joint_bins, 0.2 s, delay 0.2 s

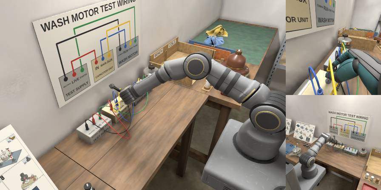R joints 4 65 21 69 83 -57 -7, 689 -38 99, 67 -6 -74, 0 -100 8, 2, tips 13 28 105, 14 49 106, 5 37 56. Torso joints 595. Base. Camera 109 621 742, 46 -66 -60, -83 -56 0

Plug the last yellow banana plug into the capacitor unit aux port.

129 127 129 129 129 129 127 0 128 128 128 128 128 128 128 128 128 128 128 128 128
